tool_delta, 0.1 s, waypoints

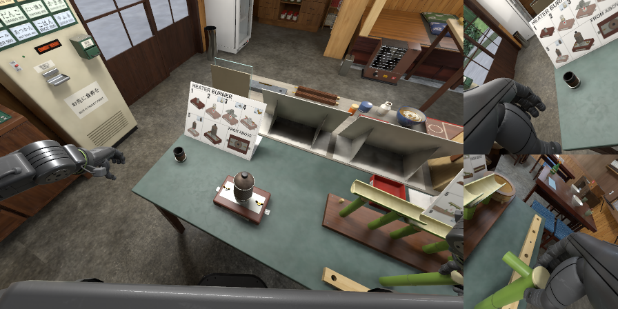R 544 539 29, 0 100 0, 78 0 -63, 20, tips 13 21 104, 17 54 105, 3 52 106, -11 47 102, -23 48 92. L -357 478 307, -1 100 0, -4 0 -100, 44, tips 12 -11 104, 18 -68 105, 3 -68 106, -11 -68 103, -23 -70 91. Base. Camera 769, 0 80 61, 100 0 0

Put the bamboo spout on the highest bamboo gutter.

R500500420500500470485t501517496i500488497m501491497r500499500l500499500 L500500500501500500499t500500500i500500500r500500500 B500500500
